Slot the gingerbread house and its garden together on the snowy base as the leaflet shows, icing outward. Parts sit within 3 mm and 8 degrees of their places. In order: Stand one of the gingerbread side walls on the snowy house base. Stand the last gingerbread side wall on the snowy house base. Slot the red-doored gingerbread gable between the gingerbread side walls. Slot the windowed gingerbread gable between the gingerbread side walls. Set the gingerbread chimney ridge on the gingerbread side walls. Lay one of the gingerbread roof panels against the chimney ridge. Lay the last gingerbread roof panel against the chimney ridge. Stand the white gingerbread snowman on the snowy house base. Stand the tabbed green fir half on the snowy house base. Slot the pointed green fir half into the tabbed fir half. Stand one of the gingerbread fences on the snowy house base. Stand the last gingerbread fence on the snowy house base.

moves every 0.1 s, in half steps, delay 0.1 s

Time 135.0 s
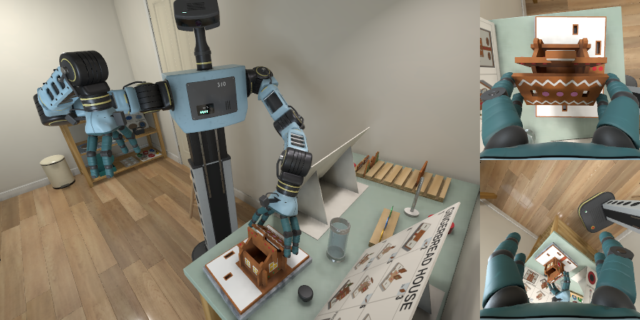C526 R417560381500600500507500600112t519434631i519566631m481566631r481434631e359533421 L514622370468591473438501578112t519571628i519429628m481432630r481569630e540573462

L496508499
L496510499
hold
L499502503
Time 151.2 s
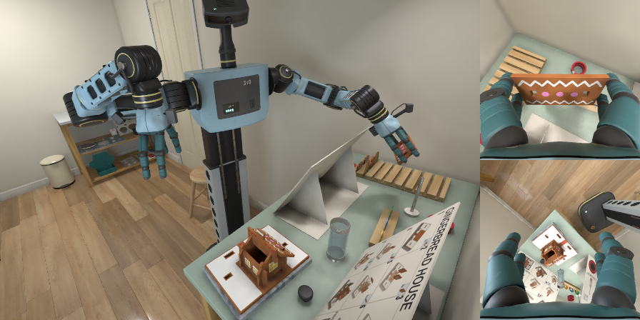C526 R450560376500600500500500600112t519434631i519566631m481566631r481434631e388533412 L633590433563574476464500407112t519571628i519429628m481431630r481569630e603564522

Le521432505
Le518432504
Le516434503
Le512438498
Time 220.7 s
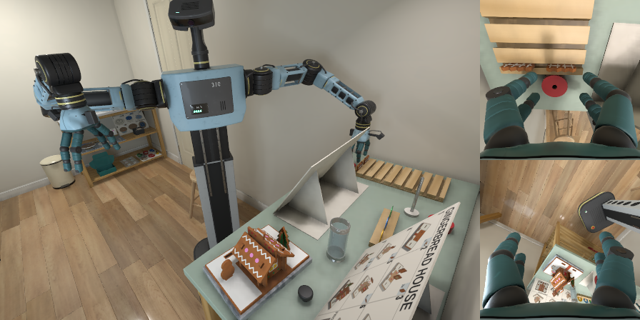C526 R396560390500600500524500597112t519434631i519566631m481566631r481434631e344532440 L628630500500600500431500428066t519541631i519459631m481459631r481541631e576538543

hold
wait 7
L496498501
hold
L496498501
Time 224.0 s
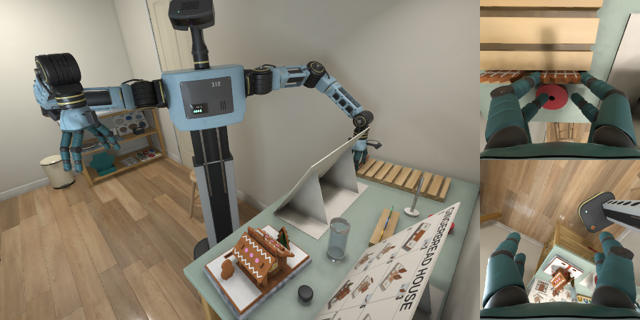C526 R396560390500600500524500597112t519434631i519566631m481566631r481434631e344532440 L627640500500600500431500428051t519534631i519467631m481477630r481523630e578540538

L498464501t500491499i500512499m500501500r500499500
L498464501t500493499i500509499m500497501r500503501
L498474501t500495499i500508499m500494501r500506501
Lt500496500i500507499m500494501r500506501
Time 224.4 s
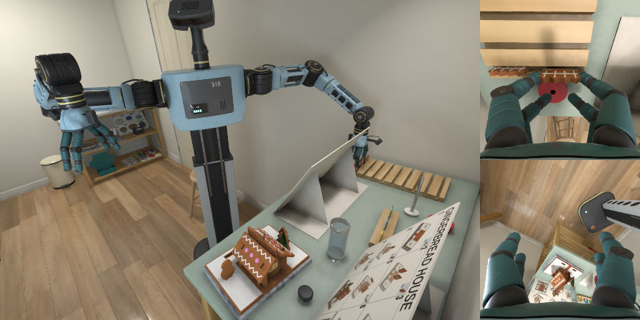C526 R396560390500600500524500597112t519434631i519566631m481566631r481434631e344532440 L627635500500600500431500428052t519534631i519466631m481477630r481523630e577539541

Li500506499m500495501r500505501
Lt500497500m500496501r500504501
Lt500496499i500507499m500498500r500502500
Lt500495500i500509499m500501500r500499500
L499494503t500493499i500511498m500504499r500496499
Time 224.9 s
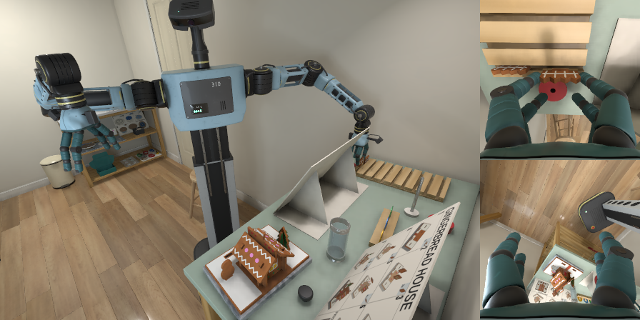C526 R396560390500600500524500597112t519434631i519566631m481566631r481434631e344532440 L627634500500600500431500428052t519534631i519466631m481472630r481528631e577539541

L501484502t500492499i500513498m500506499r500494499
L511464496500498500500i500512498m500504499r500496499
L531440485t500494499i500510499m500501500r500499500
L556420465t500495499i500508499m500497500r500503500
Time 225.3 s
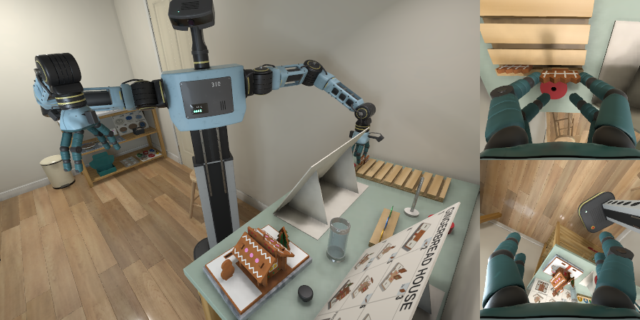C526 R396560390500600500524500597112t519434631i519566631m481566631r481434631e344532440 L629629499500600500431500427051t519534631i519466631m481477630r481523630e576538542

L579410442500498500500t500496500i500507499m500496501r500504501
L586412419i500506500m500495501r500505501
L581418395t500497500
L551426376499502498500t500495499i500508499m500499500r500501500
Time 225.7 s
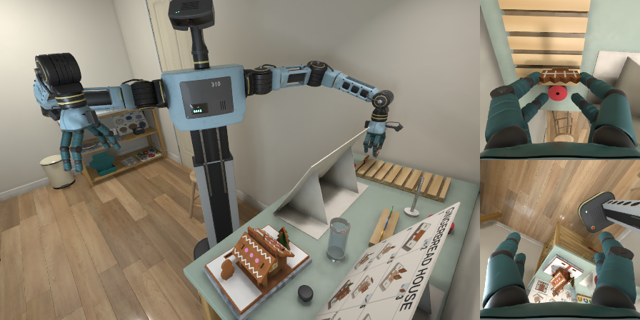C526 R396560390500600500524500597112t519434631i519566631m481566631r481434631e344532440 L643615488499600500432499427052t519534631i519466631m481472631r481527631e582539529

L512434362499504498500i500510499m500502500r500498500
L469444358501506497500t500493499i500511498m500504499r500496499
L437452363501506497500m500504499r500496499
L411462370500506500500
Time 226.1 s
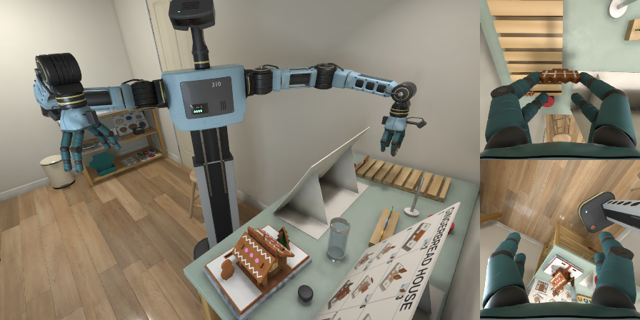C526 R396560390500600500524500597112t519434631i519566631m481566631r481434631e344532440 L642605464500600500430500428051t519534631i519466631m481475630r481525630e585539515

L397468377500506500500t500495500i500509499m500499500r500501500
L388474383500508500500t500496500i500507499m500497501r500503501
Re502500499 L383476385498508501500i500506499m500496501r500504501e502490459
L378478390498508501500t500496500
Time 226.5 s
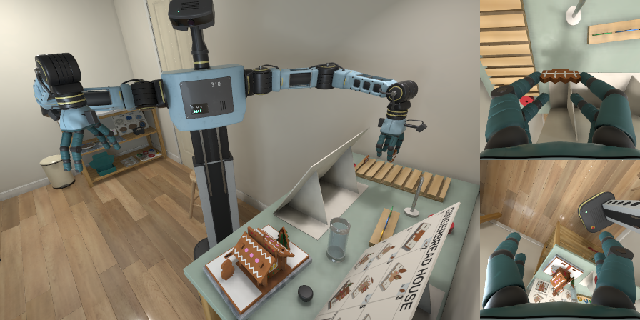C526 R396560390500600500524500597112t519434631i519566631m481566631r481434631e344532440 L624600443500600500427501431052t519534631i519466631m481473630r481526630e586539510

L376480391498506501500t500495500i500507499m500499500r500501500
L377482393500506500500t500494500i500509499m500502500r500498500
L376482391498506501500t500493499i500510498m500503499r500497499
L376482391498506501500t500494499i500510499
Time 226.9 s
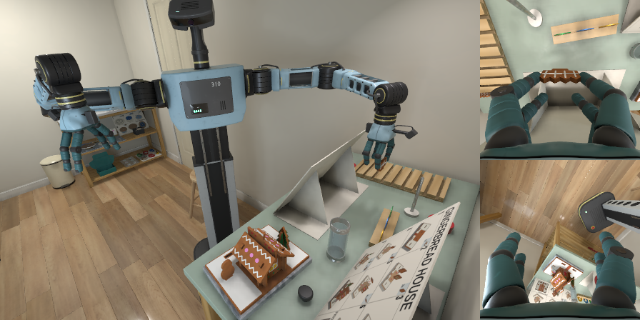C526 R396560390500600500524500597112t519434631i519566631m481566631r481434631e344532440 L604597424501600500425501434052t519534632i519466631m481474630r481526631e585537499

L376484391498506501500t500495499i500508499m500501500r500499500
L378484390497506499500t500496499i500507499m500498500r500502500e470486396
L378484390t500497500i500506500m500497501r500503501
L377484393497504499500m500497501r500503501
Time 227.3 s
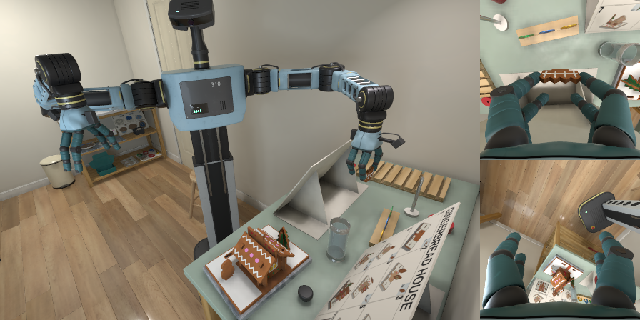C526 R396560390500600500524500597112t519434631i519566631m481566631r481434631e344532440 L584595405501600500423501436052t519534631i519466631m481473630r481526630e581536482

L374484396t500496499i500507499m500499500r500501500
L370486402497502499500t500493499i500510498m500503499r500497499
L365490408497502499500i500511498m500504499r500496499
L359492419
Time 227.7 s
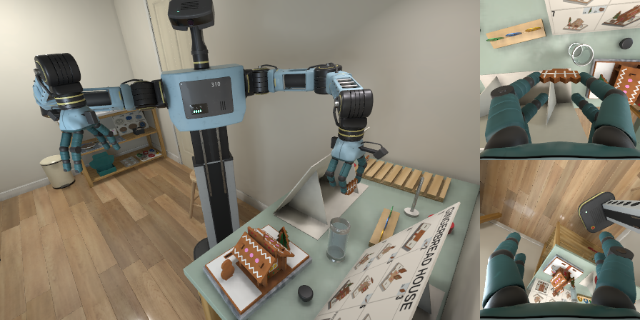C526 R396560390500600500524500597112t519434631i519566631m481566631r481434631e344532440 L563592388502600500422501437052t519534631i519466631m481474630r481526630e571535464

L353496431497502499500i500510499m500501500r500499500
L347500446t500495499i500508499m500499500r500501500
L344502460t500496500i500507499m500497501r500503501
L341506476i500506499m500496501r500504501
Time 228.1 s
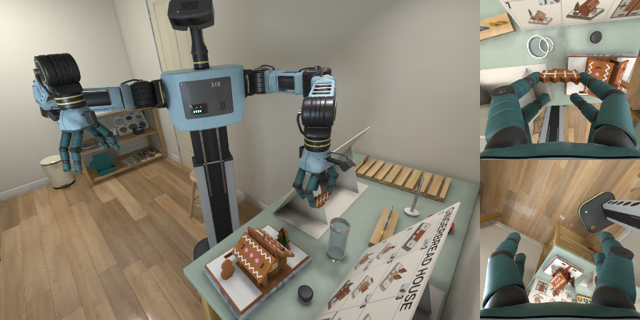C526 R396560390500600500524500597112t519434631i519566631m481566631r481434631e344532440 L537592376503600499422502438052t519534631i519466631m481475630r481525630e557535451

L338512487
L338522498i500507499m500499500r500501500
L341532508499500503500t500494499i500509498m500502499r500498499
L346546514m500503499r500497499
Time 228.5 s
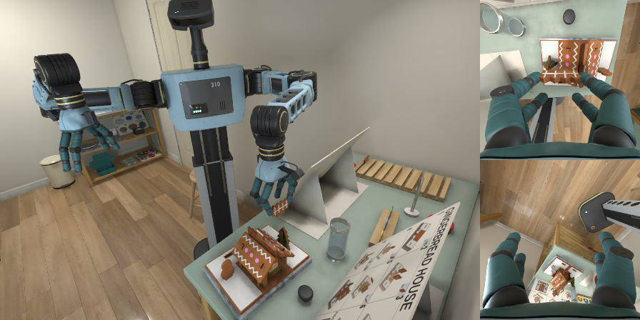C526 R395560390500600500524500597112t519434631i519566631m481566631r481434631e344532440 L510596374503600499422502438052t519534631i519466631m481473630r481527631e544537443

L354560518i500510498
L369578521i500509499
L390594520
L417604519i500508499m500499500r500501500
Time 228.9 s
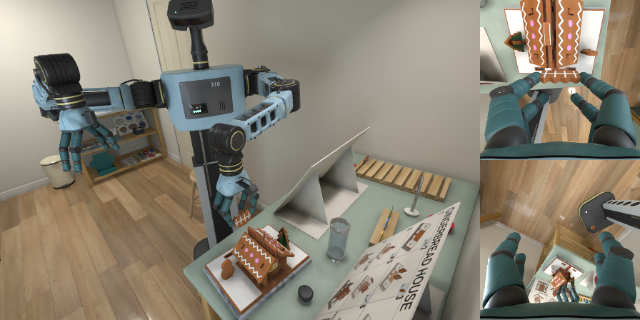C526 R395560390500600500524500597112t519434631i519566631m481566631r481434631e344532440 L487608377503600499422502438052t519534631i519466631m481475630r481525630e530543439

L443606514t500495500m500499501
L465600510t500496500i500507500m500498501r500502501
L484588508
L496574506
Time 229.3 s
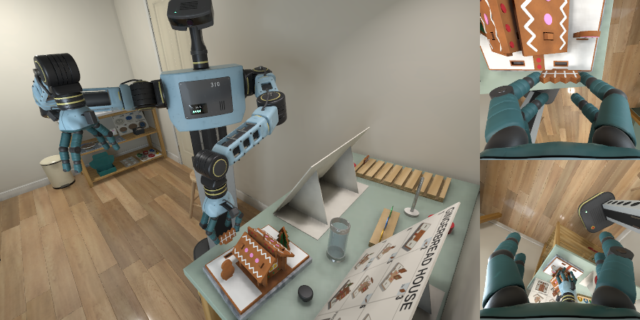C526 R395560390500600500524500597112t519434631i519566631m481566631r481434631e344532440 L478625378502600499422501438052t519534631i519466631m481473631r481527631e521552440

L501558504498502501500
L503542503
L503526503
L501514504
